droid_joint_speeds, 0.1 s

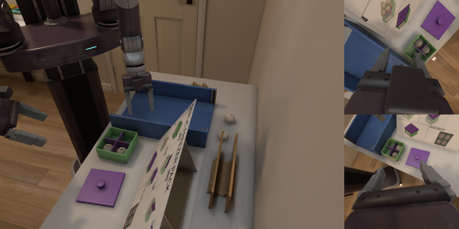R joints 23 40 12 118 66 46 17, 391 -166 245, 10 67 -73, 98 -19 -4, 94. L joints -5 39 13 133 -11 -25 -1, 390 143 186, 32 -11 -94, -29 -96 1, 64. Torso joints 853. Base. Camera 1029 -83 751, -65 36 -67, 49 87 -2

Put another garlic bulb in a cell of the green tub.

[0.00, 0.00, 0.00, 0.00, 0.00, 0.00, 0.01, 0.00, 0.72, -0.24, -0.10, -0.01, 0.33, 0.29, 0.15, 0.32, 0.000, 0.000, 0.000, 0.00]
